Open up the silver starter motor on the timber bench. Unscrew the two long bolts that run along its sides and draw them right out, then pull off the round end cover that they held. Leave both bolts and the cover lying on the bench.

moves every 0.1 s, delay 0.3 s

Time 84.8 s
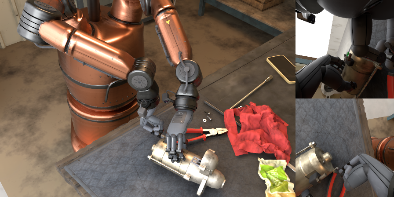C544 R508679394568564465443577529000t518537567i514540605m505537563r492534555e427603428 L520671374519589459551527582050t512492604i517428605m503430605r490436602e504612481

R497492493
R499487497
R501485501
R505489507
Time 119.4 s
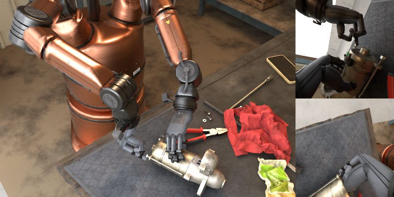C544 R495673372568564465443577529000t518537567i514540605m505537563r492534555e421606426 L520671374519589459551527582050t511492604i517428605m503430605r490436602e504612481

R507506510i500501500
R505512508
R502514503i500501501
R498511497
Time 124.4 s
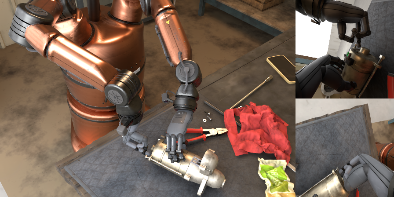C544 R497674376568564465443577529000t518537567i515539604m505537563r492534555e421605426 L520671374519589459551527582050t512491604i517427605m503430605r490436602e504612481

R499487497
R502484502
R506489507i500498499e500497501
R508495512 Lt501492500
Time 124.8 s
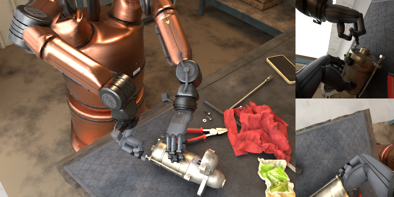C544 R494673372568564465443577530000t518537567i514542605m505537563r492534555e420606426 L520671374519589459551527582050t512491604i517427605m503430605r490436602e504612481

R506506511i500501500
R505511508i500501501
R502514503
R498512497
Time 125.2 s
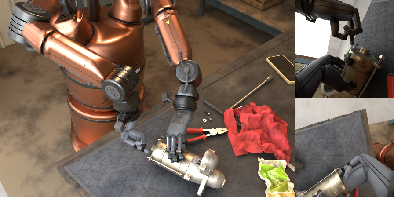C544 R496669375568564465443577529000t518537567i515538604m505537563r492534555e420604427 L520671374519589459551527582050t512491605i517427605m503430605r490436602e504612481

R495508491i500502501
R494503489
R494497490i500499500
R496492494i500498499
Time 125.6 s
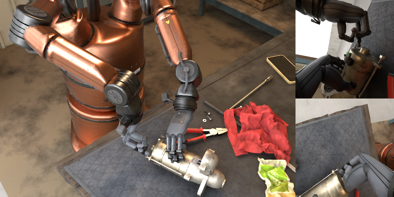C544 R496674376568564465443577529000t518537567i515539604m505537563r492534555e420606426 L520671374519589459551527582050t512491605i517427605m503430605r490436602e504612481

R499487497
R501484501i500497499
R505488507i500496499
R508496512
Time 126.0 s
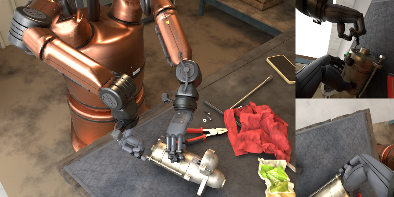C544 R494673372568564465443577529000t518537567i514543606m505537563r492534555e420607426 L520671374519589459551527582050t512492605i517427605m503430605r490436602e504612481

R507505511i500499500
R505512509
R502514503
R498512497i500501500
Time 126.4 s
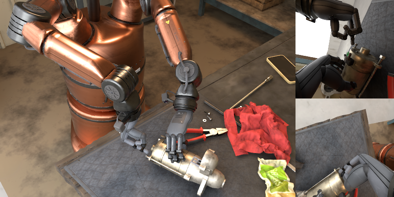C544 R496669375568564465443577529000t518537567i515540604m505537563r492534555e420604427 L520671374519589459551527582050t511491605i517427605m503430605r490436602e504612481

R495507491
R493502489
R494497490i500501500
R496492492
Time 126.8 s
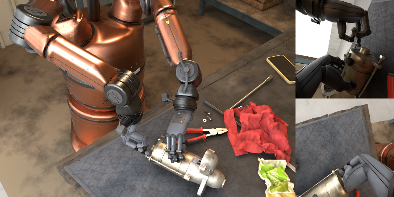C544 R496674376568564465443577529000t518537567i515539604m505537563r492534555e420606426 L520671374519589459551527582050t511491605i517427605m503430605r490436602e504612481

R499486496i500499500
R502483501
R505489507i499501500
R507497511i500501500
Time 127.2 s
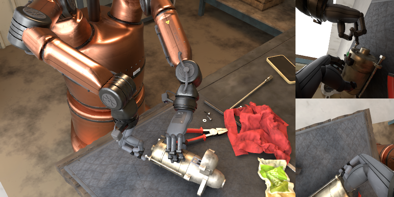C544 R494673372568564465443577529000t518537567i515540605m505537563r492534555e420607426 L520671374519589459551527582050t511492605i517427605m503430605r490436602e504612481

R507505511
R505511508
R501514502i500501500
R498512497
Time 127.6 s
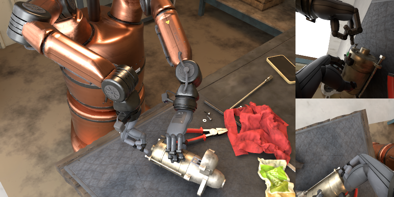C544 R496669375568564465443577529000t518537567i515539604m505537563r492534555e420604427 L520671374519589459551527582050t511492605i517427605m503430605r490436602e504612481

R495507492i500501500
R493502489i500501500
R493497489
R495492491i499500500
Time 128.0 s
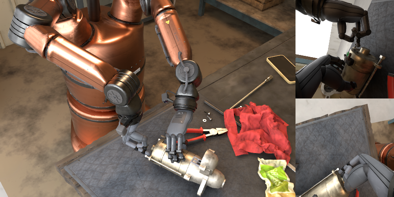C544 R496674376568564465443577529000t518537567i515538604m505537563r492534555e420606426 L520671374519589459551527582050t511492605i517427605m503430605r490436602e504612481

R500486496i499500500
R502484501
R505489508
R507496512
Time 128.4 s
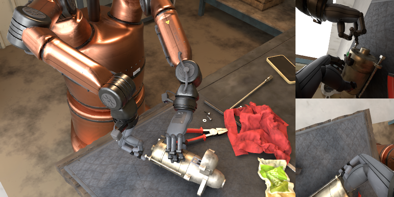C544 R494673372568564465443577529000t518537567i514540605m505537563r492534555e420607426 L520671374519589459551527582050t511492605i517427605m503430605r490436602e504612481

R507505510
R505512508
R501514503
R498512497
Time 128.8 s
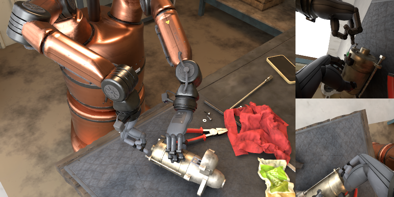C544 R496669376568564465443577529000t518537567i514540605m505537563r492534555e420604427 L520671374519589459551527582050t511492605i517427605m503430605r490436602e504612481

R495507491
R493502489
R494497490
R497492493i500499500
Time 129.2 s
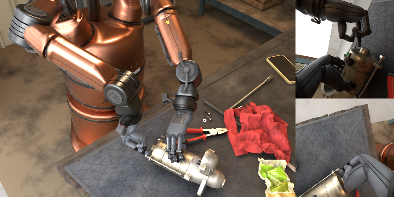C544 R496674376568564465443577529000t518537567i514540605m505537563r492534555e420606426 L520671374519589459551527582050t511492605i517427605m503430605r490436602e504612481

R500487498
R501484501i501497499
R505488507i501496499
R508495512
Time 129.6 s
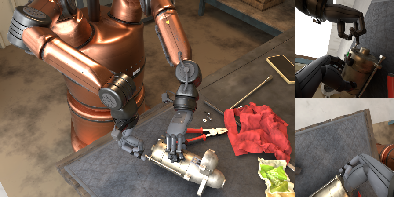C544 R494673372568564465443577529000t518537567i514543606m505537563r492534555e420607426 L520671374519589459551527582050t511492605i517427605m503430605r490436602e504612481

R507506511
R505512509
R502514503i500501500
R498512497
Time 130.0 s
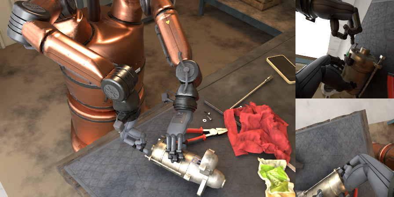C544 R496669375568564465443577529000t518537567i515540605m505537563r492534555e420604427 L520671374519589459551527582050t511492605i517427605m503430605r490436602e504612481

R495507491
R493502489i499501500
R494497490
R496492491i499500500
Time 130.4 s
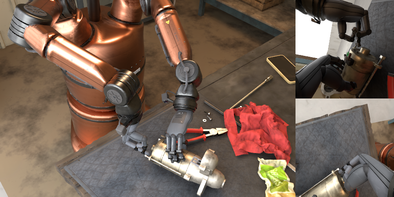C544 R496674376568564465443577529000t518537567i515538604m505537563r492534555e420605426 L520671374519589459551527582050t511492605i517427605m503430605r490436602e504612481

R499486496
R502483501
R505489508i500499500
R506495511
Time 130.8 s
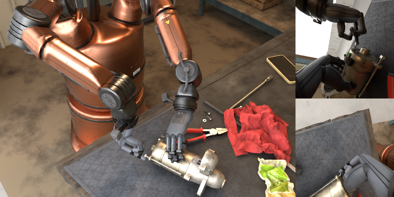C544 R494673372568564465443577529000t518537567i514541605m505537563r492534555e420606426 L520671374519589459551527582050t511492605i517427605m503430605r490436602e504612481

R504500507
hold
hold
hold
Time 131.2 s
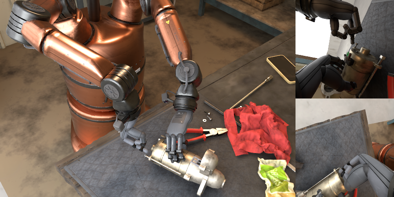C544 R496669375568564465443577529000t518537567i514540605m505537563r492534555e420603427 L520671374519589459551527582050t511492605i517427605m503430605r490436602e504612481

R502506503
R504512506
R502514503
R498512497
R494507491
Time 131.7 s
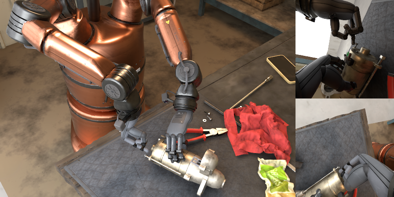C544 R496670376568564465443577529000t518537567i514540605m505537563r492534555e420603427 L520671374519589459551527582050t511492605i517427605m503430605r490436602e504612481

R493502489
R495497491
R497492493
R499487497
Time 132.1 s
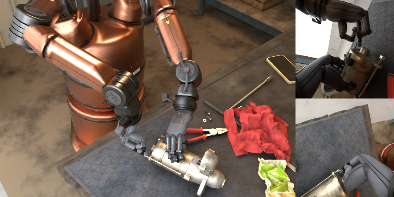C544 R496674375568564465443577529000t518537567i514541605m505537563r492534555e420606426 L520671374519589459551527582050t511492605i517427605m503430605r490436602e504612481

R501484501
R505488507i501496499 Li500508500m501504500
R508495512i501496499
R507506511i500499500
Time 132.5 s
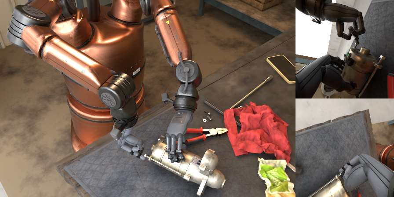C544 R494672372568564465443577529000t518537567i514543606m505537563r492534555e419606426 L520671374519589459551527582050t511492605i517427605m503430605r490436602e504612481

R505512508
R501514503
R498512497i500501500
R495508492
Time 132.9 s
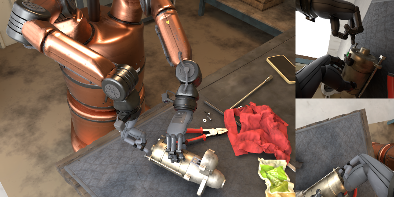C544 R496670376568564465443577529000t518537567i515539604m505537563r492534555e420603427 L520671374519589459551527582050t511492605i517427605m503430605r490436602e504612481

R493502489
R494496490i500501500
R496491492i500501500
R500486496i500499500
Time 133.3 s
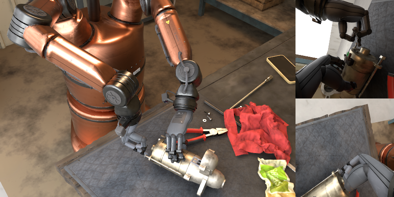C544 R496675376568564465443577529000t518537567i515539604m505537563r492534555e420606426 L520671374519589459551527582050t511492605i517427605m503430605r490436602e504612481

R502484501
R505489507i499501500
R507497511i499500500
R507506511i500501500
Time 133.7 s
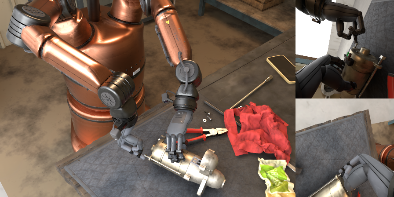C544 R494672372568564465443577529000t518537567i515540605m505537563r492534555e419605426 L520671374519589459551527582050t511492605i517427605m503430605r490436602e504612481

R504512508
R501514502
R498512497i500501501
R495507492i500501500
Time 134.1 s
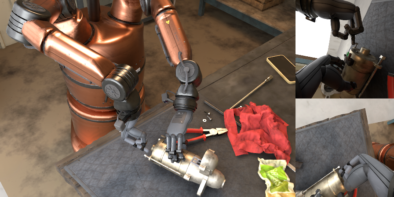C544 R496670376568564465443577529000t518537567i515539604m505537563r492534555e420603427 L520671374519589459551527582050t511492605i517427605m503430605r490436602e504612481

R493502489i500501500
R494497490i500501500
R496492493i499502501
R499487497i499502501
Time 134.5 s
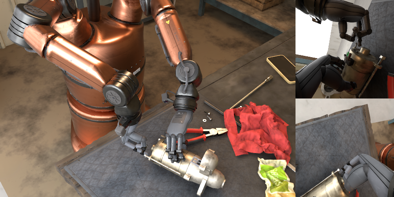C544 R496674376568564465443577529000t518537567i515540604m505537563r492534555e420606426 L520671374519589459551527582050t511492605i517427605m503430605r490436602e504612481

R501484501i500495499
R505488507i501492498 Lt503491499
R509496511i501491497
R508506511
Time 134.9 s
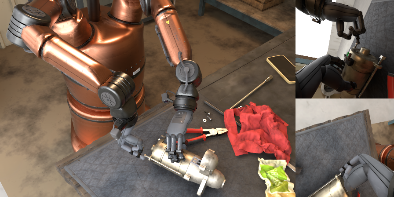C544 R494672373568564465443577529000t518537567i513547606m505537563r492534555e419605426 L520671374519589459551527582050t511492605i517427605m503430605r490436602e504612481

R505512508i500501500
R501514502i500501501
R498512497i500501500
R494507492i500501500
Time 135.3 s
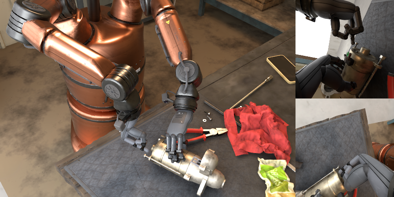C544 R496670376568564465443577529000t518537567i515537604m505537563r492534555e420603427 L520671374519589459551527582050t512492604i517427605m503430605r490436602e504612481

R493502489i499502501
R494497490i499502501
R496492493i500501500 Lt502492500
R499487497i500498499
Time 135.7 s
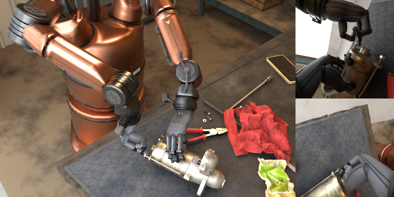C544 R496674376568564465443577529000t518537567i515539604m505537563r492534555e420605426 L520671374519589459551527582050t512492604i517427605m503430605r490436602e504612481

R501484501i501496499
R505488507
R508496511
R507506511
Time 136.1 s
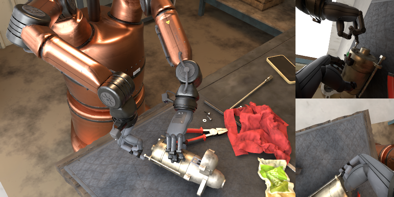C544 R493672373568564465443577529000t518537567i514542605m505537563r492534555e419605426 L520671374519589459551527582051t512492604i517427605m503430605r490436602e504612481

R505512508
R501514502
R498512497
R495507492
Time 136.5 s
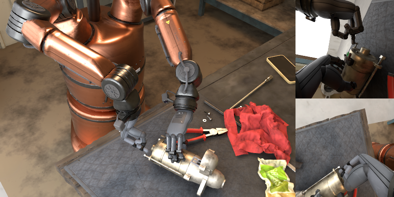C544 R496670376568564465443577529000t518537567i515540604m505537563r492534555e420603427 L520671374519589459551527582050t512492604i517427605m503430605r490436602e504612481

R493502489
R494497490
R496492493
R499487497i500498499
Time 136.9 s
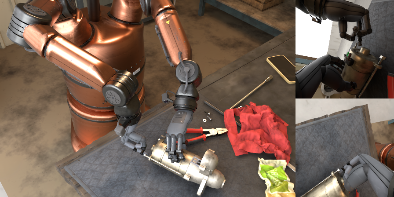C544 R495674376568564465443577529000t518537567i515540605m505537563r492534555e420605426 L520671374519589459551527582050t512492604i517427605m503430605r490436602e504612481

R501484501i500497499
R505489507
R507496511i500501500
R507506511
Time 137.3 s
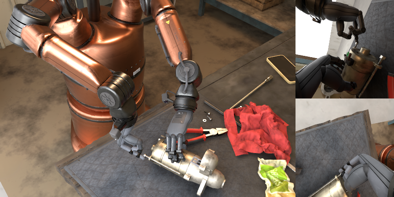C544 R493672373568564465443577529000t518537567i515541605m505537563r492534555e419605426 L520671374519589459551527582051t512492604i517428605m503430605r490436602e504612481

R505512508
R502514502
R498512496i500501501
R494507492
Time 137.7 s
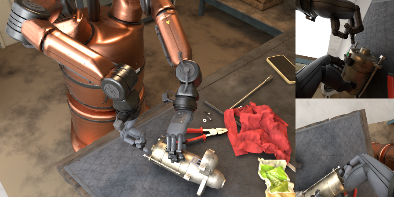C544 R496670376568564465443577529000t518537567i515538604m505537563r492534555e420603427 L520671374519589459551527582050t512492604i517427605m503430605r490436602e504612481

R493502489
R494497490i499501500
R496492493
R499487497
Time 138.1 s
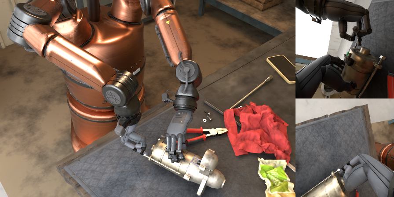C544 R495674376568564465443577529000t518537567i515539604m505537563r492534555e420605426 L520671374519589459551527582050t512492604i517427605m503430605r490436602e504612481

R501484501i501494498
R505488507i501493498
R508494511i500497499
R505499508i500501500
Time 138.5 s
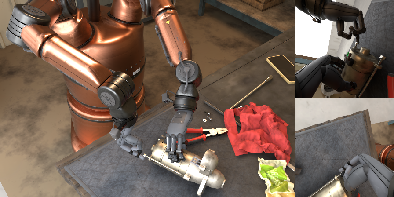C544 R493672373568564465443577529000t518537567i514543605m505537563r492534555e419605426 L520671374519589459551527582051t512492604i517428605m503430605r490436602e504612481

hold
hold
hold
R502507503
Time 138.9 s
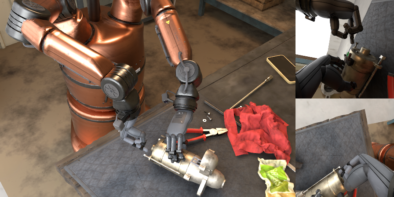C544 R495669376568564465443577529000t518537567i515538604m505537563r492534555e420602427 L520671374519589459551527582050t512492604i517427605m503430605r490436602e504612481

R504513505
R502514502
R498511497
R494508492
